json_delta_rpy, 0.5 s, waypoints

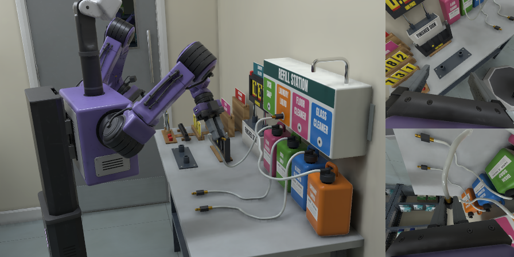R 437 -131 243, 8 -58 -81, 99 14 0, 18. L 355 378 228, 59 -46 -66, -79 -49 -36, 94. Base. Camera -217 -1312 716, 40 86 -31, 90 -44 -5

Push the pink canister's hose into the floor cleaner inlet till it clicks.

{"right": {"position": {"x": 57.4, "y": -101.4, "z": 34.8}, "rotation": {"roll": 0.2, "pitch": 0.1, "yaw": 41.6}, "grip": 0.00}, "left": {"position": {"x": -0.2, "y": -0.4, "z": 0.3}, "rotation": {"roll": 0.1, "pitch": 0.0, "yaw": 0.1}}, "base": {"forward": 0.1, "left": 0.0, "turn_left": 0.0}}
